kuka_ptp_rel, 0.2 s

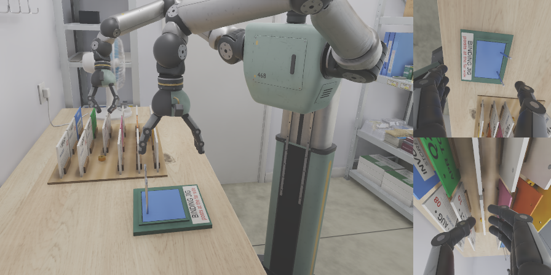R joints -15 117 -4 95 -49 37 -37, 482 -519 150, 17 29 -94, -85 52 0, 22, tips 0 -21 145, 23 19 146, 0 19 146, -23 19 146. L joints 120 4 -118 82 -69 33 -44, 564 5 180, 0 1 -100, 87 -50 -1, 125, tips 0 72 145, 23 -71 147, 0 -71 147, -23 -71 147. Torso joints 774. Base. Camera 1026 614 485, -65 -68 -34, -73 68 3

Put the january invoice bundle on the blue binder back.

R: PTP_REL {A1 -0.13, A2 -0.19, A3 -0.03, A4 0.13, A5 0.15, A6 -0.29, A7 0.03}
R: GRIP(22.8)
L: PTP_REL {A1 0.02, A2 0.03, A3 0.03, A4 0.07, A5 -0.01, A6 -0.02, A7 0.03}
L: GRIP(126.1)
